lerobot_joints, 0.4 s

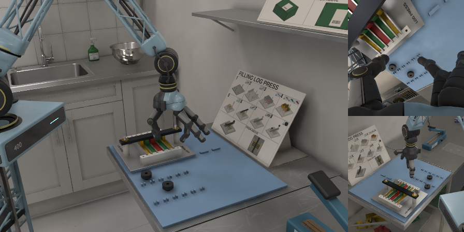R joints -42 31 -19 117 16 34 18, 576 258 936, 2 -1 -100, 100 -9 2, 75, tips 0 -57 176, 30 125 157, 0 42 178, -30 124 157. Torso joints 523. Camera 896 -881 1489, -24 90 -37, 97 24 -4
{"j1.pos": -42.4, "j2.pos": 31.1, "j3.pos": -18.9, "j4.pos": 116.9, "j5.pos": 16.1, "j6.pos": 33.8, "j7.pos": 17.5, "grip.pos": 50, "thumb_x.pos": 0.0, "thumb_y.pos": -57.2, "thumb_z.pos": 176.3, "index_x.pos": 30.3, "index_y.pos": 124.6, "index_z.pos": 156.7, "middle_x.pos": 0.0, "middle_y.pos": 41.6, "middle_z.pos": 178.2, "ring_x.pos": -30.3, "ring_y.pos": 124.4, "ring_z.pos": 157.1, "t1.pos": 522.9}

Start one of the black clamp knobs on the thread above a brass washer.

{"j1.pos": -35.5, "j2.pos": 29.9, "j3.pos": -14.0, "j4.pos": 118.4, "j5.pos": 12.1, "j6.pos": 32.2, "j7.pos": 1.1, "grip.pos": 36, "thumb_x.pos": 0.0, "thumb_y.pos": -41.6, "thumb_z.pos": 176.3, "index_x.pos": 30.3, "index_y.pos": 124.2, "index_z.pos": 157.0, "middle_x.pos": 0.0, "middle_y.pos": 34.8, "middle_z.pos": 178.2, "ring_x.pos": -30.3, "ring_y.pos": 124.5, "ring_z.pos": 157.0, "t1.pos": 522.9}
